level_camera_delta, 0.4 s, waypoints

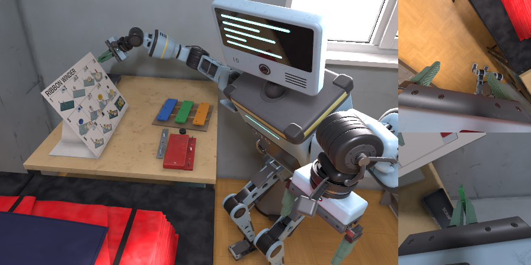R -451 497 1356, -84 55 3, -54 -83 17, 7. L 227 442 339, 0 100 0, -52 0 85, 110. Base. Camera 698, 2 56 83, 100 -4 0

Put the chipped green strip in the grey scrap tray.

R462607518508490479493 L500500500 B500500500
